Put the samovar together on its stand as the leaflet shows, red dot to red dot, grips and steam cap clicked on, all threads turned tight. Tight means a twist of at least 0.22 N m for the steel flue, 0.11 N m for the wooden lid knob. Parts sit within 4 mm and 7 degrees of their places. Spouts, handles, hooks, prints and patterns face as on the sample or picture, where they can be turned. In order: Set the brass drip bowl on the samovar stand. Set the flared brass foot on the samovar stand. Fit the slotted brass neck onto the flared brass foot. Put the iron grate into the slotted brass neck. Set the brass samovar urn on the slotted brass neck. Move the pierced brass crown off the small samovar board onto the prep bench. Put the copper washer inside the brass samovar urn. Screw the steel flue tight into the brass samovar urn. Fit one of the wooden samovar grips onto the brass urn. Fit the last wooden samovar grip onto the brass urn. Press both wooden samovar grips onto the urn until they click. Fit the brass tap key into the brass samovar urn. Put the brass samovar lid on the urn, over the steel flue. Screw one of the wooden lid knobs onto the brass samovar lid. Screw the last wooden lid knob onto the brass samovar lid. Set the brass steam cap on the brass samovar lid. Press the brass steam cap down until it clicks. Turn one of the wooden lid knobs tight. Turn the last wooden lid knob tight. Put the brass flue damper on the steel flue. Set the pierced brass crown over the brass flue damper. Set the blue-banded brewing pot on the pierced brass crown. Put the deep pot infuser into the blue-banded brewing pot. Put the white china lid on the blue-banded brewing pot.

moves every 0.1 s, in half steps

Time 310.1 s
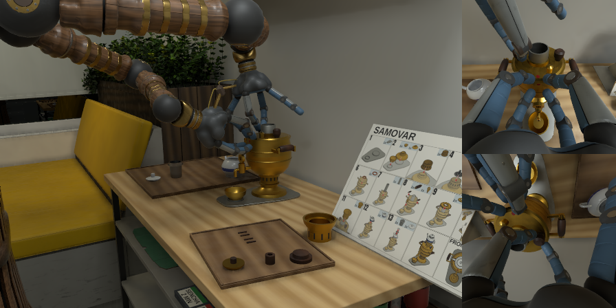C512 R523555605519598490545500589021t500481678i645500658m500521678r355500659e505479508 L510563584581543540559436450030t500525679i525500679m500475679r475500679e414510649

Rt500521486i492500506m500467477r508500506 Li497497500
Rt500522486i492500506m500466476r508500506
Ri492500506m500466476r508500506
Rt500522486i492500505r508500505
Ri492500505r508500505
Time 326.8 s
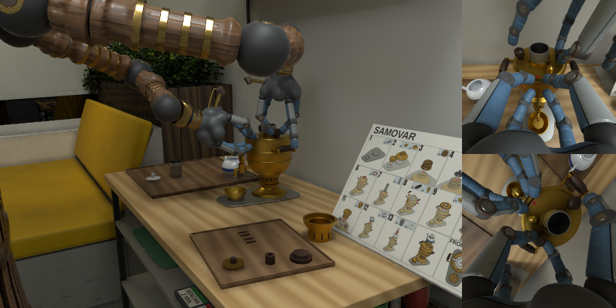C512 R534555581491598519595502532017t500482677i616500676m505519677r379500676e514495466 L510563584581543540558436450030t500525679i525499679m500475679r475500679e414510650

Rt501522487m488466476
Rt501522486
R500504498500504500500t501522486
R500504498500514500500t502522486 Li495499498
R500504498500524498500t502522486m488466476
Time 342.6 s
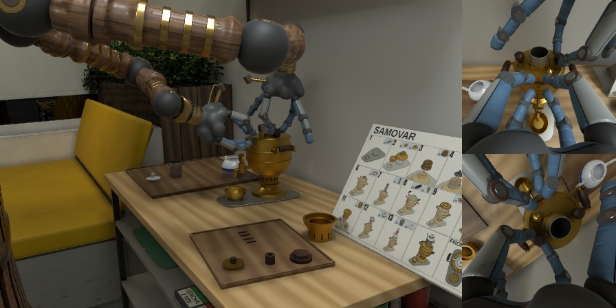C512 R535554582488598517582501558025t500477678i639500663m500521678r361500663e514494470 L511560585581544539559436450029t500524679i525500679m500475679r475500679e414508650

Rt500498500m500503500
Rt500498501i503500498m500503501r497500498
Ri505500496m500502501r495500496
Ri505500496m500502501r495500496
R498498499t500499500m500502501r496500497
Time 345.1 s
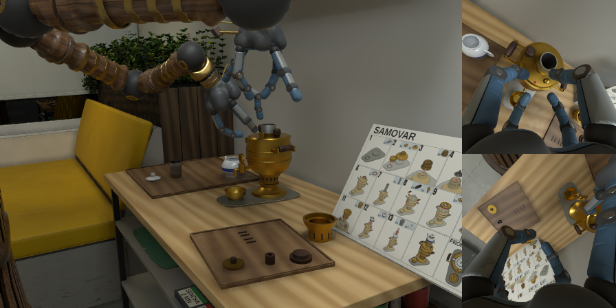C512 R515522520493599511584500555023t500479679i644500659m500521679r354500658e506476412 L513550586556578528577439517062t500541679i540500679m500460679r460500678e412521645

R466506401496502499500e455502414 L524486513459458518500
R466504399496500499500e448466410 L524488513461456519500e537488475
R464504400494500499500e442464411 L522488513464456523500e546454493
R464508402e439494418 L522488515469454524500e548426505
R465514404496502501500e434512421 L527484518471452525500e547408505
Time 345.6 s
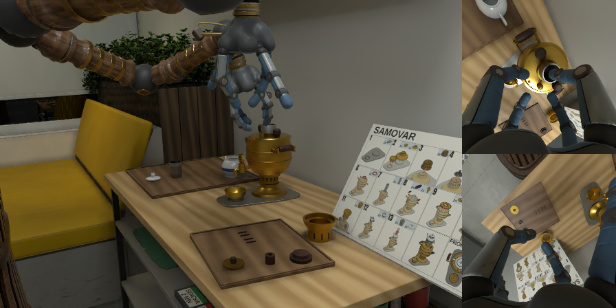C512 R507523495495600508584500554023t500479679i646500657m500521679r354500658e490473386 L519548588530594515570467563062t500541679i540500679m500459679r460500678e423513641

R467526405496502499500e429522424 L529488518473452527500e547408497
R469540413496502499500 L530488515477454526500e545426483
R471556423496502499500 L529492518483458523500e544458469
R477576440496502499500 L525508517487472515500
R484588457496502499500 L519524512494486508500
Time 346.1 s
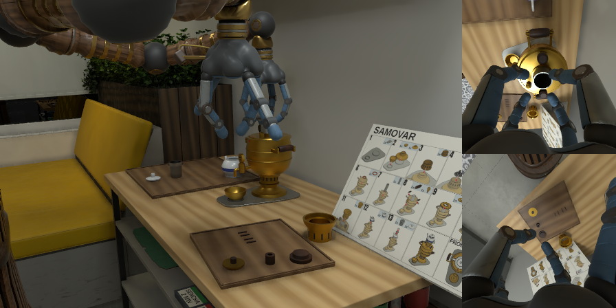C512 R498538469497600505585500552023t500479679i646500657m500521679r354500658e469483367 L527547592502600501539499592062t500541679i540500679m500459679r459500678e434497636

R488594474495500497500 L508532508499494502500
R491598488495500497500e481550496 L501530504t500497500i498500500m500502500r502500500
R495602497497502497500e489548507 L497520503t500492500i492500500m500508500r507500500
R496602501497502497500 L496508501t500497500i499500500m500501500r501500500
R496600501 L496502501t500492497i488500496m500512496r512500496
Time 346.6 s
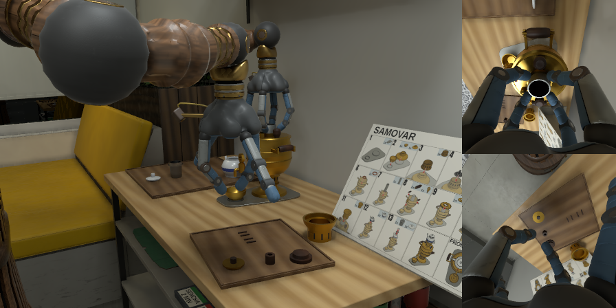C512 R497566465498600502586500551023t500479679i646500657m500521679r354500658e462498366 L529554593500600500537500593052t500535679i536500679m500464679r463500679e434500635

R496598501498502499500 Lt500498500i498500500m500502500r501500500
R498592500 Lt500497501i497500501m500503501r502500501
R499584502499500496500 Lt500496498i493500497m500505498r505500498
R496570501499500496500e494530510 Lt500485492i477500488m500522489r522500489
R496556501 Lt500475485i464500477m500535478r535500479
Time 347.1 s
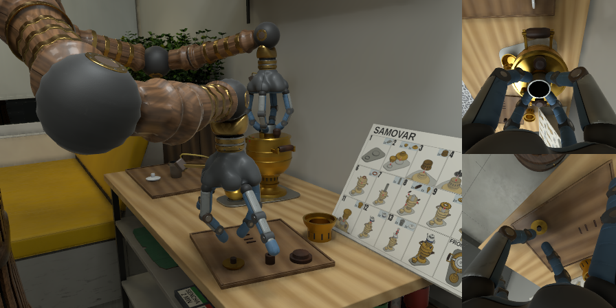C512 R497592465500600500586500551023t500479679i646500657m500521679r354500658e458510369 L529554593500600500537500593044t500532677i532500677m500469677r469500677e434500635

R498540500 L498492500t500475485i463500476m500536477r535500478
R498528499 L496486499i464500477m500535478r534500479
R496512501 L492486500500496500500t500476486
R496502501 L490486500500492500500
L492486500
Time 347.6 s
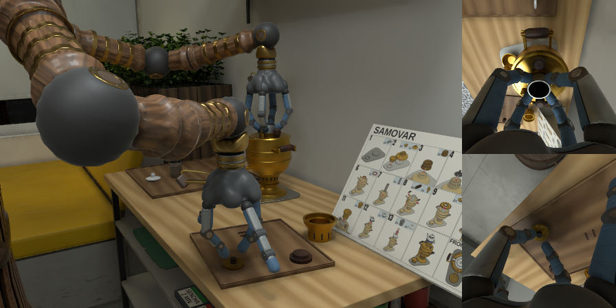C512 R497599465500600500586500551023t500479679i646500657m500521679r354500658e457514369 L528554593500600500534500594041t500531676i531500677m500469677r469500676e433501635

hold
L496488499
hold
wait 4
R494496501 Li464501477m502535479r534499480
hold
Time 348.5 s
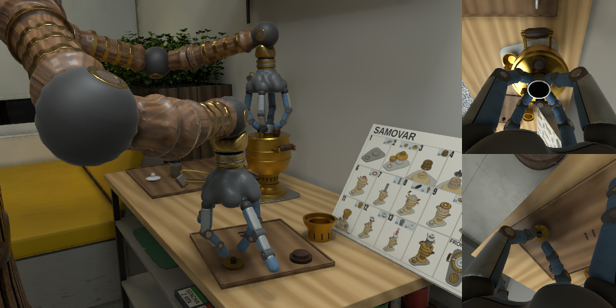C512 R497598465500600501586500551023t500479679i646500657m500521679r354500658e457513369 L528553593500600500534500594042t500530676i531500677m500469677r469500676e433501635

hold
hold
R498508500 L496494501500502500500
R498516500 L494496501
R496520501 L494498501
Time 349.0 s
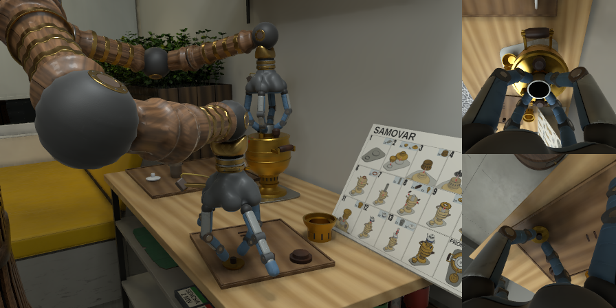C512 R497601465500600501586500551023t500479679i646500657m500521679r354500658e457514370 L528554593501600500534499594042t500530676i531500677m500469677r470500676e433501635

R496518501t500503500m500498500 L496498501
R498512500t500505500m500495500 L498500500
R498506500t500505500 L498502500t500482490i471501484m501527485r526500486
Rt500505500m500495500 L498500500t500494497i490500496m501510496r509500496
Rt500505500m500498500 L498498500t500501500i501500500m500499500r499500500
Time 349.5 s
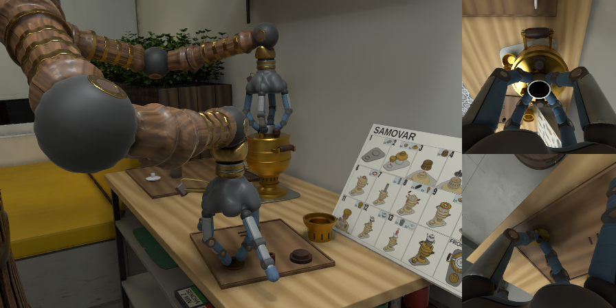C512 R497603465500600500586500551011t500485679i646500657m500516679r354500658e456516370 L528554593501600500535500594043t500532677i531500677m500469677r469500677e433501635

Rt500505500m500501500 Lt500501500
Rt500509494i497500503m500485491r502500501 Lt500501500i501499500m500498500r499499500
Rt500518487i493500506m500469479r505500504 Lt500501500i501499500m500498500r499499500
Rt500526480i492500506m500458467r508500506 L496496499500502500500t500502500i503499500m500497500r497499500
Rt500525481i492500506m500461469r508500506 L496484499t500502499
